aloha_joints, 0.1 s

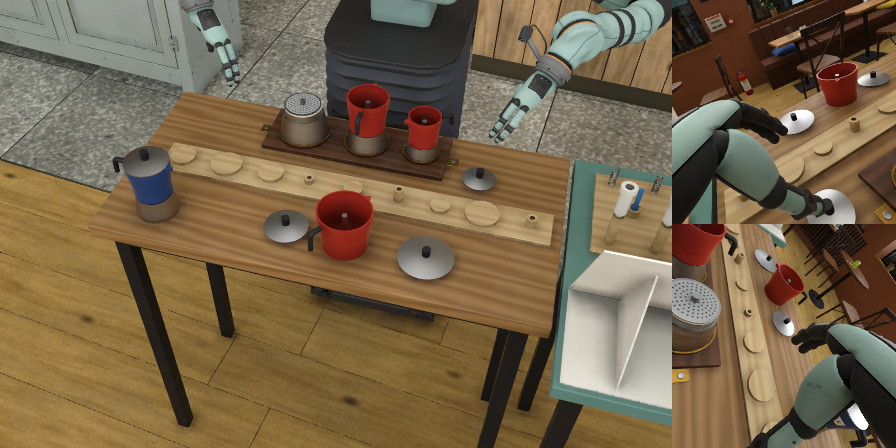R joints 35 95 -26 128 108 -56 18, 415 -269 974, -1 1 -100, 72 69 0, 81, tips 12 -23 96, 18 101 96, 4 102 98. L joints -3 66 9 133 83 -59 54, 409 275 943, 11 -47 -87, -98 9 -17, 69, tips 13 1 104, 18 -80 105, 3 -81 106. Torso joints 226. Base. Camera 1501 291 1788, -66 -20 -73, -28 96 -1
[-0.061, 1.144, 0.164, 2.325, 1.447, -1.026, 0.942, 0.85, 0.013, 0.001, 0.104, 0.018, -0.080, 0.105, 0.003, -0.081, 0.106, 0.612, 1.658, -0.462, 2.239, 1.882, -0.984, 0.316, 1.00, 0.012, -0.023, 0.096, 0.018, 0.101, 0.096, 0.004, 0.102, 0.098, 0.226, 0.000, 0.000, 0.000]

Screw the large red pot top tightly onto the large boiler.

[0.034, 1.274, 0.134, 2.271, 1.558, -1.082, 0.861, 0.87, 0.013, 0.002, 0.104, 0.018, -0.080, 0.105, 0.004, -0.081, 0.106, 0.500, 1.703, -0.434, 2.249, 1.879, -0.821, 0.290, 1.00, 0.012, -0.022, 0.096, 0.018, 0.101, 0.096, 0.004, 0.102, 0.098, 0.226, 0.000, 0.000, 0.000]
